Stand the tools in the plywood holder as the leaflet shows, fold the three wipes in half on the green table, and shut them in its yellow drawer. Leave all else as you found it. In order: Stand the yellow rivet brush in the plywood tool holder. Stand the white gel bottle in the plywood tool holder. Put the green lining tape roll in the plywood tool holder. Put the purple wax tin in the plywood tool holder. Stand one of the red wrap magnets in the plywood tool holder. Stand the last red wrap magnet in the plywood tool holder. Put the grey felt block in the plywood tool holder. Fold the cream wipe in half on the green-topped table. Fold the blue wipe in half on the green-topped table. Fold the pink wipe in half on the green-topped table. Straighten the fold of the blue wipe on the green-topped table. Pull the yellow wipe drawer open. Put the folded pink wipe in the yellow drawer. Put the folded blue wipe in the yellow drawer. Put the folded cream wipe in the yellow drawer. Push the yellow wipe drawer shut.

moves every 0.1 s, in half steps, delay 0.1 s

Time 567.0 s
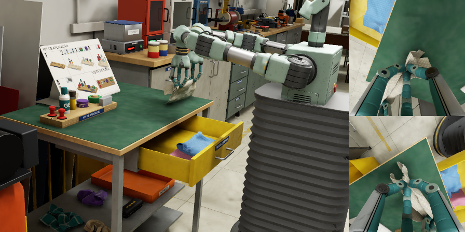C518 R530613774497600502503502400002t500493646i509506646m492505648e601562784 L512614740497600501415498447002t500509646i506495647m492494647e539555672

R489456476 L487456477
R489466465499500498500 L487466466501500497500
R488474456 L488474456
R490486450 L490484450
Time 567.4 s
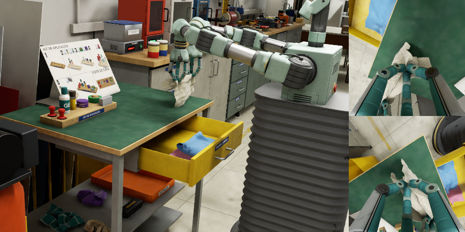C518 R528607771497600502503502400002t500493646i509506646m492505648e599559781 L510608737497600501415498447002t500509646i506495647m492494647e539552671

R489492449 L491490448
R491494448 L491494448
R492496449 L491496448
R493496448 L491498448
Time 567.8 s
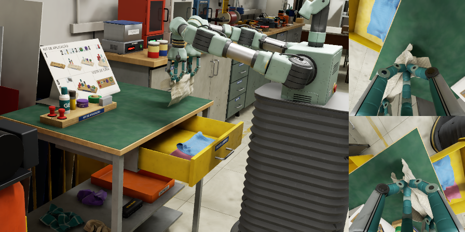C518 R526606763498600501503501400002t500493646i509506646m492505648e596557777 L508606729498600502415499447002t500509646i506495647m492494647e535550662

R493498448 L491498448497500499500
R492498447501500497500 L491498448
R492498449 L492498447
R492498449 L492498447
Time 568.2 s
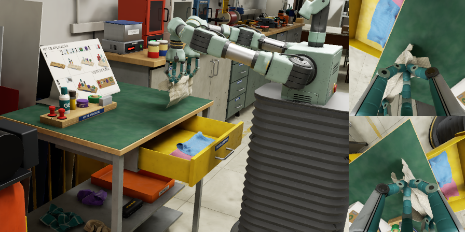C518 R524606755498600501503501400002t500493646i509506646m492505648e593557772 L506606721498600501415499447002t500509646i506495647m492494647e532550654

R492498449 L492498447
R493498448 L492496449
R493498451 L492496449499500498500
R493498451 L492498449
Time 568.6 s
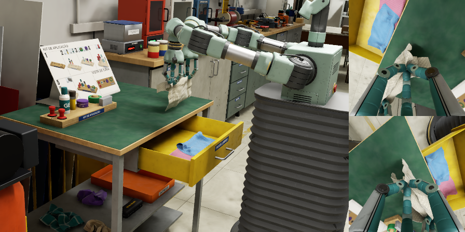C518 R522606746499600502503502400002t500493646i509506646m492505648e589557767 L504606712499600501415499447002t500509646i506495647m492494647e530550645

R493498451 L493498448
R493496448497500499500 L492498449
R493496448 L492496449
R494496450 L492496449
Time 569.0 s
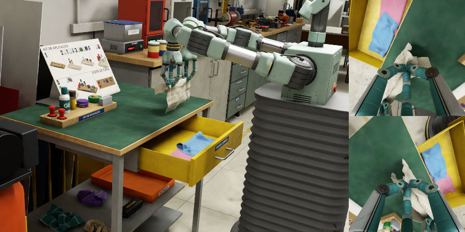C518 R520606736500600501503501400002t500493646i509506646m492505648e586557759 L502606702499600501415500447002t500509646i506495647m492494647e529549636

R493498451 L493496451
R492498454 L493498451499500498500
R493498456500500500500 L493498456
R497498463 L496498461
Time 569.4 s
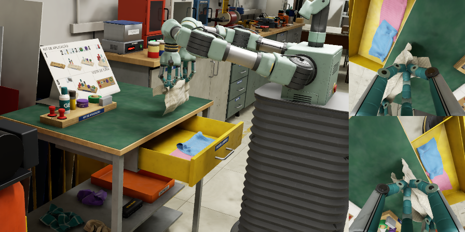C518 R519606729500600500503500400002t500493646i509506646m492505648e584557755 L500606695499600501415500447002t500509646i506495647m492494647e529549630

R498498469 L497496467
R500498477 L499496475
R500496484 L499496482
R501496490 L500498488
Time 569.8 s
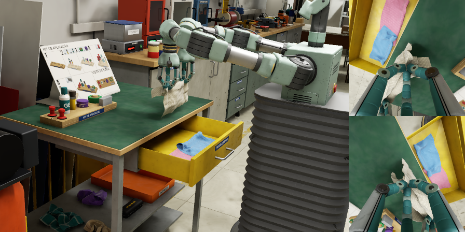C518 R517606723500600500503500400002t500493646i509506646m492505648e582557750 L499606689500600500415500448002t500509646i506495647m492494647e529549625

hold
hold
hold
hold
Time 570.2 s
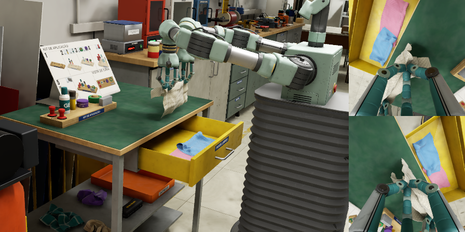C518 R517605722500600500503500400002t500493646i509506646m492505648e582557748 L499606687500600500415500448002t500509646i506495647m492494647e529549624

hold
R505498501
R508498502 L504496502
R509498504 L505496504
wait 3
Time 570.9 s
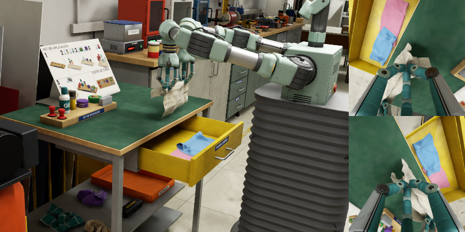C518 R517606722500600500503500400002t500493646i509506646m492505648e582557749 L499606688500600500415500448002t500509646i506495647m492494647e529549624

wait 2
R508498498e493510492 L508498498
R514498496 L513498495
R521500492 L520498491
R528500488 L527498487
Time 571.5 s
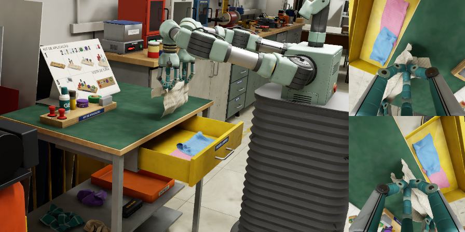C518 R518606722500600500503500400002t500493646i509506646m492505648e582558750 L499606688500600500415500448002t500509646i506495647m492494647e529549623

R535500484 L534498483
R541500479 L539500480
R545500478 L544500477
R549500476 L549500476
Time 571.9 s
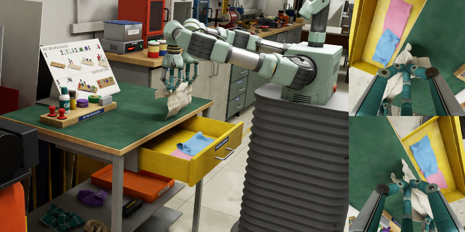C518 R523606719500600500503500400002t500493646i509506646m492505648e584559755 L505606685500600500415500447002t500509646i506495647m492494647e529550617

R551502475 L551500475
R552502474 L551500475
R551502473 L552500474
R551500473 L552500474
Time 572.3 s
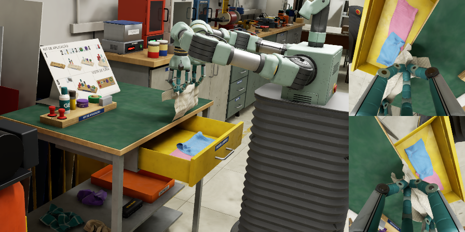C518 R531607715500600501503501400002t500493646i509506646m492505648e585561759 L513607680500600500415500447002t500509646i506495647m492494647e530551611

R550500474 L552500474
R551500475 L551500475
R551502475 L551500475
R551504475 L551502475
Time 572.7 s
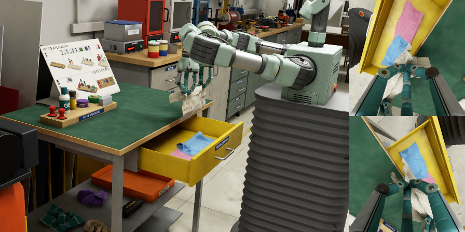C518 R539607710500600501503501400002t500493646i509506646m492505648e586562761 L521607676500600500415500447002t500509646i506495647m492494647e531551606

R548510475 L549508476
R544518477 L545516478
R537530481501500497500 L537528481
R527538487e497544499 L529540486
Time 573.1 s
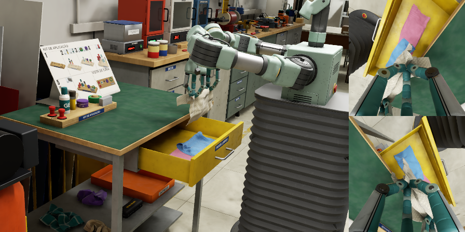C518 R546609706500600500503500400002t500493646i509506646m493505648e586565762 L528609673500600500415500447002t500509646i506495647m492494647e532553603

R517546493e497546499 L518548492
R510550497 L510550497
R504554500 L504552500
R504552502 L501550502
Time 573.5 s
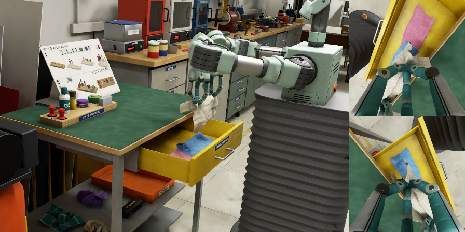C518 R549616704501600501503501400002t500493646i509506646m492505648e586571762 L531616671500600500415500447002t500509646i506495647m492494647e532557601

R499552503 L499550503
R496550505 L496550505
R487546510 L487546510
R478540515 L478542515
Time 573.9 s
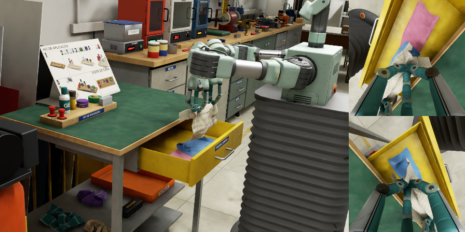C518 R549626705501600501503501400002t500493646i509506646m492505648e586578762 L531625671500600500415500447002t500509646i506495647m492494647e531563601

R470532520 L469534518
R462524522 L464526521
R460520523 L460520523
R460520523499500503500 L460518523
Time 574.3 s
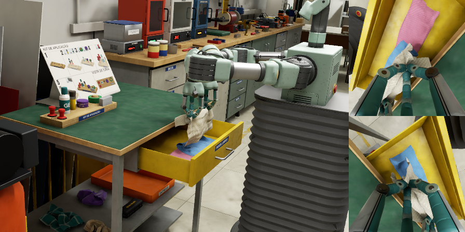C518 R544632707501600501503501400002t500493646i509506646m492505648e586581762 L526632674500600500415500447002t500509646i506495647m492494647e530566604

R468526521 L465524520
R477534516 L475532517
R494540506 L494540506
R510544497 L510544497501500502500
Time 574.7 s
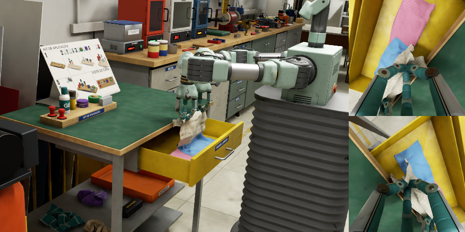C518 R537637711501600500503500400002t500493646i509506646m492505648e586584761 L519637677501600500415500447002t500509646i506495647m492494647e528570608

R522544490 L522544490
R529542486500500500500 L529542486500500500500
R530540485498500497500 L532540484499500498500
R533540485497500495500 L532538484497500495500
